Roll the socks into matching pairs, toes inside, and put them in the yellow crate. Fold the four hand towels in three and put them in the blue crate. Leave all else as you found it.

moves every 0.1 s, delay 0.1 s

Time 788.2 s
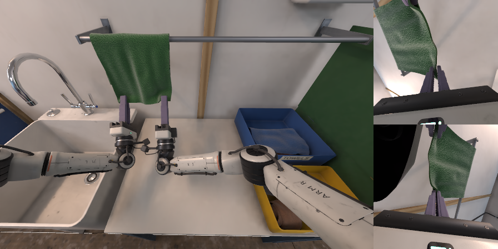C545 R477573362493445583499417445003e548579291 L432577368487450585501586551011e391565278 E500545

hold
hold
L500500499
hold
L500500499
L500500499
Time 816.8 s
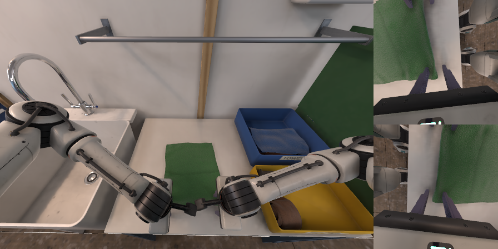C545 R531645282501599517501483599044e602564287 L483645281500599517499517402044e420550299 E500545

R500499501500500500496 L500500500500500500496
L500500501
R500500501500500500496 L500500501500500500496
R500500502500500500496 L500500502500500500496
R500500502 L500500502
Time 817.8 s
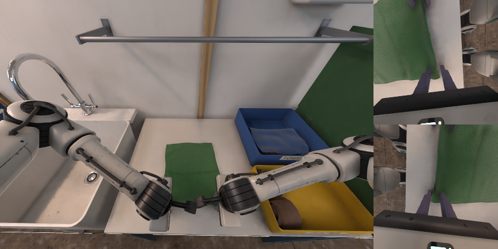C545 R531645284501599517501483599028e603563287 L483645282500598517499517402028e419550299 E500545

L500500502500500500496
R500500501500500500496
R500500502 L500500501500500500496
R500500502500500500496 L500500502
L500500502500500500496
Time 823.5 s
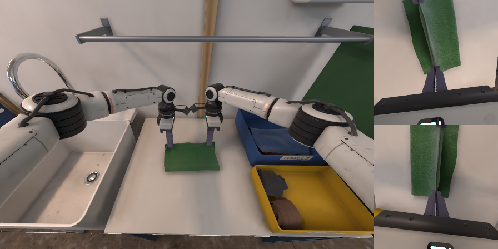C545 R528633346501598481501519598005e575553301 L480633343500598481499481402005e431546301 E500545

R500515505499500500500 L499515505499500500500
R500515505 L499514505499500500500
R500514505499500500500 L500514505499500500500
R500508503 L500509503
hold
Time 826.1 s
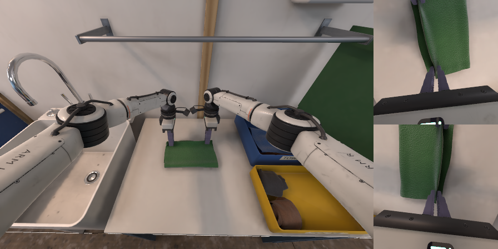C545 R528640355500599484500516599019e562557302 L479641352500599484498484401022e442553301 E500545

R500500504502500500500 L500499503502500500500e498494501
R499499505502500500500 L500499504502500500500
R500498505503500500500 L500498505503500500500
R500497505503500500500 L500498506504500500500
R501497505503500500500 L500497506503500500500
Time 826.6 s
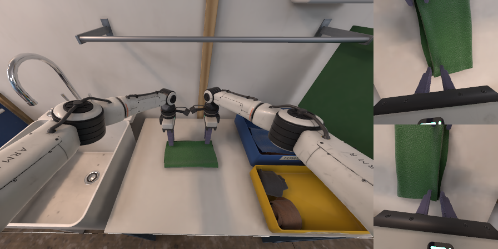C545 R528640357500599488501512599029e564557302 L479640354500599488498488401028e441551301 E500545

R500494504504500500500 L500493503503500500500
R500490502504500500500e514490501 L501489501504500500500
R500487500503500500500 L500488500504500500500
R500487498503500500500 L500488499503500499500
R500487493504500500500 L500487494503500499500
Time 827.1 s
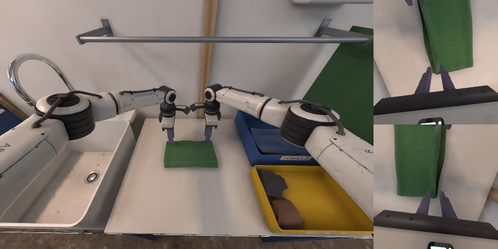C545 R528635359501600495500505600029e569553302 L479635355500600495498495400028e436547302 E500545

R500486488504500500500 L500486488504500500500
R501485485504500500500 L500485486504500500500
R500487485503500500500 L500486487504500500500
R500492491502500500500 L500492492
L500498497
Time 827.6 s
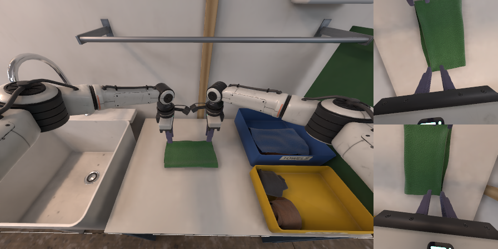C545 R528628352501600503501497600029e582549300 L480628349500600504498504400028e425540301 E500545

hold
hold
R499504490500500496540 L500504491500500495540
R499508480501501493540 L499507482501500491540
R498508477502501492540 L498508479502501490540e469502491
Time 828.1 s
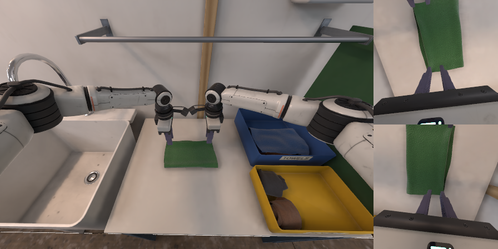C545 R528629349505600503501497600029e582548300 L479629346504600504498504400028e421540300 E500545

R499508477502500492540e497499501 L500508479502501490540
R498508477502500492525e494497502 L500508479501501490539
R498508477502501492500 L499509479501501490500
R498509477501501492500 L499509479502500490500
R499509477501500492500 L499508479501500490500
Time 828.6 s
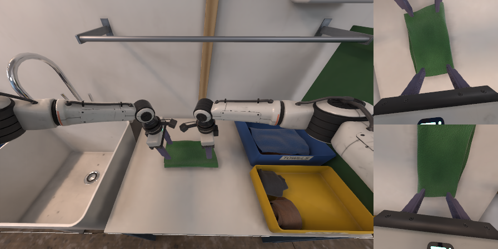C545 R527633336520598508501492600070e581548301 L479633335523597508498508400070e405542293 E500545

R499508477501500492500 L499508479501501490500
R499508479501501492500 L500509481501501490500
R500510487501501495500 L502510488
R503511495500500498500 L504510495
R504511499 L505511498500500500500
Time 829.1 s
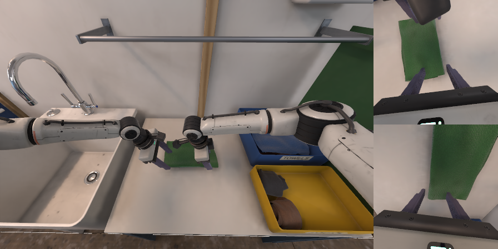C545 R527638326532594510501489599070e575551302 L480638326537592509499511401070e393548285 E500545

R504511499 L504511500
R504511499 L504511499
R503511500 L504510499
R502507500 L503506500
hold
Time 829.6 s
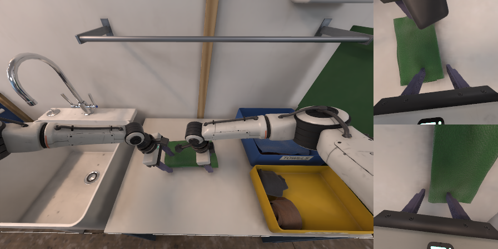C545 R529644326532594510501489599070e575554301 L482644325537592510499511401070e396551287 E500545

hold
hold
R501501500500500500495 L500501500500501500495
R501501501 L500501501
R500501502 L500501502499500500500
R500501502 L500502501499500500495
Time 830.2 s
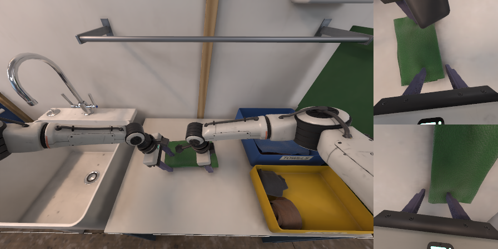C545 R529644326532594511500489599070e576554301 L482644326538592510498512401065e396551287 E500545

R500501502 L500502501
R500501502499500500495 L500502501499500500495
R500501502
R500501502500500500495 L500502501499500500495
L500502502
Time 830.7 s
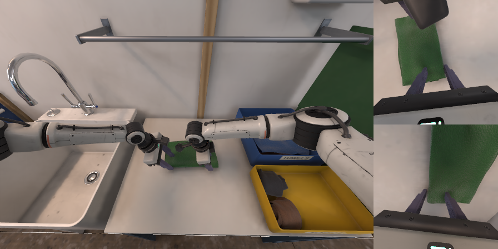C545 R529644327532594510501489599055e575554301 L482644327538592510499511401050e396551287 E500545

R500501501499500500495 L500502501500500500495
R500501502 L500502502e502497502
R500501502500500500495 L500502501499500500495
R500501502 L500502501
R500502502499500500495 L500503501499500501495
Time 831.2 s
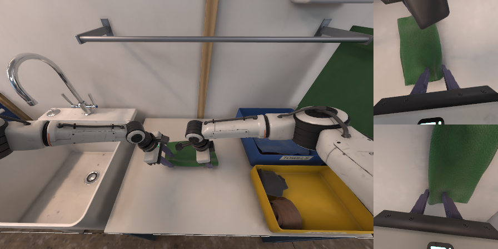C545 R529644328532594510501489599045e575554301 L482644328538592510499511401041e397551288 E500545

L500502501
R500501502500500500495 L500502501499500500495
hold
R500502502500500500495 L499502501500500500495
L499502502
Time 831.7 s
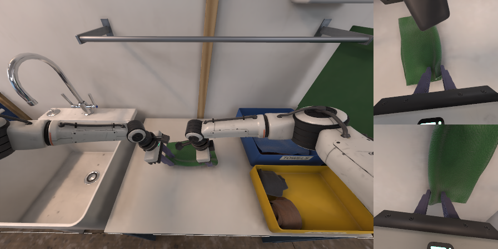C545 R529644329532594510501489599030e575554301 L482643329538592510499511401026e397551288 E500545

R500502502499500500495 L499503502499500501495
hold
R500502502500499500495 L499502501499500500495
L499502502
R500502502500500500495 L499503502500500501495
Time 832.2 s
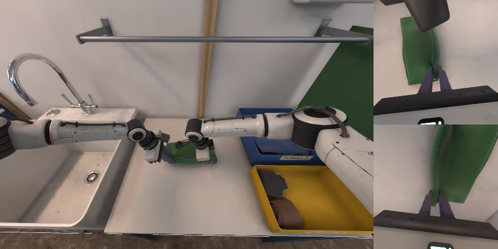C545 R529644330532594510500489599020e574554301 L482643329538592510499511401017e397551288 E500545

L499503502
R500502502499500500495 L499503502500500500496
hold
R500502502500500501496 L499502502499500501496
R500502503 L499502503
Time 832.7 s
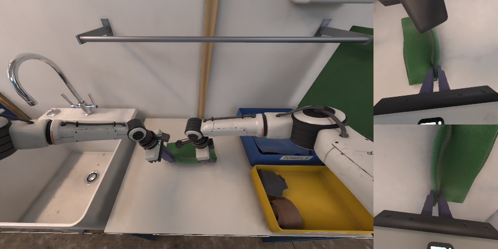C545 R529643331532594510501489599013e574554302 L483643330538592510499511401012e398551288 E500545

R500502503500500500496 L499503503
L499503503
R500502503500500500505 L499502503500500500497
L499502503
R500502503 L499502503500500500497
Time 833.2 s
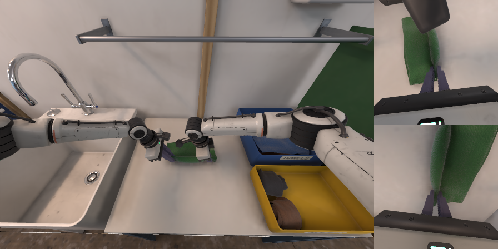C545 R529643331532594510501489599013e574554301 L483643331538592509499511401011e398551289 E500545

R500502503
R500502503 L499503503
R500501503
R500501503 L500502503
R500502503
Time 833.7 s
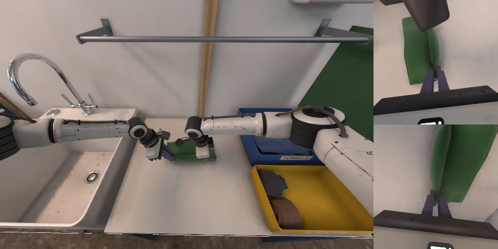C545 R529643332532594510501489599012e574554302 L483643332538592509499511401011e399551289 E500545

R499502503 L499502503
R499501503 L499502503
R500501503 L499502503
hold
hold
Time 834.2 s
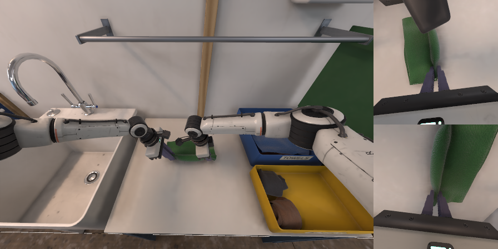C545 R529643333532594510501490599012e573554302 L483643333538592509499511401011e399551289 E500545

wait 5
R500496503501500500492e500494501 L500497502501500501496
R500490504502500500500 L500491504502500501500
R500487504503500500500 L499488504503500500500
R500487504503500500500 L500488504503500500500
R500487504503500500497 L501487504503500500500
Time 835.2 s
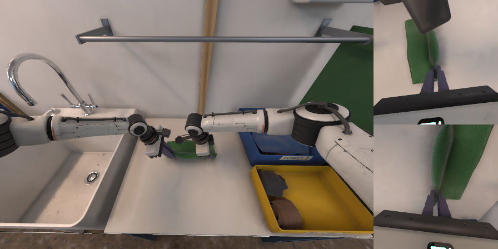C545 R529640334532594512501487599010e574551302 L482640334538592512499513401010e398549289 E500545

R500486504503500500500 L500486504503500500497
R500482504505500500497 L500483505505500500497
R500479505507499499497 L500480506507500500497
R500478506508500499497 L500478506508500499497
R500478505508500500500 L500478506507500499497e493487496
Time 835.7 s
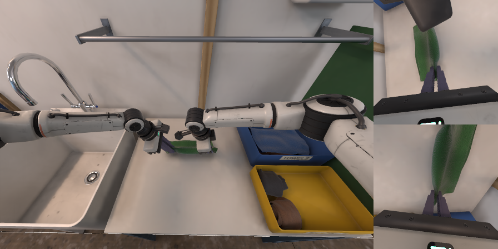C545 R529630336532593520500479598010e576546302 L483631336537591520499522402009e396545288 E500545

R500478506508500500500 L500477506507500500497
R500478505507500500500 L501477505508500500497
R500476502507500499500e503484500 L500476503507500500497
R500473499506500499500e503482499 L499473500507500500497e497494498
R500472498506500500500 L500472497507500500497
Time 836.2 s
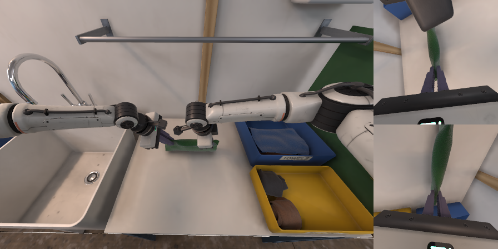C545 R529618339532589533500465594010e579539302 L483618339538587532499535406009e392539285 E500545

R500473497506500500500 L500473497506500500497e493486494
R500472498506500499500 L500472498506501500497
R500472498506501499500 L500473498506500500497
R500473495506500500500 L500473495506500499500
R500472493506500500500 L500472493506500500497
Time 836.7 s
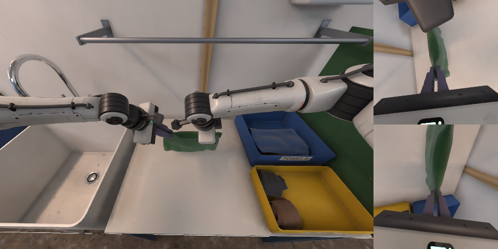C545 R529603338532584543500455589010e580531301 L483603338538583542499546411009e389533282 E500545

R500472492506500499500e500482497 L500472492506500500500
R499472492505500499500e498472495 L500473492505500500500
R499472492505500500500e497469493 L499472492505500500500
R500474492505501500500e497467491 L500474492505500500500
R501485495e497479494 L501484495503500500497
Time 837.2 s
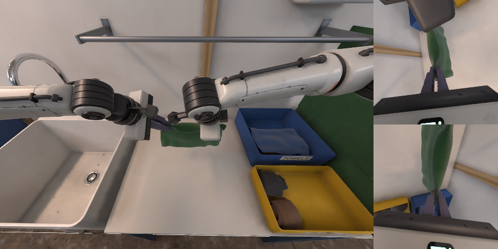C545 R528586333532579552500445584010e581518298 L482587333538578550499555416008e385528278 E500545

hold
hold
hold
hold
hold
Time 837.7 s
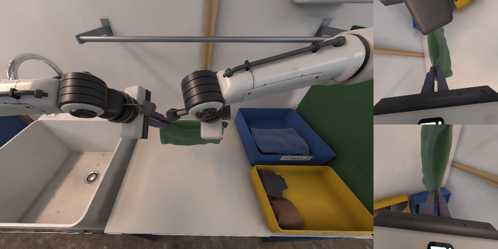C545 R529582332532578553500444583010e580513297 L483583332538577552499557418008e385526277 E500545

hold
R500500500501500500500
hold
hold
hold
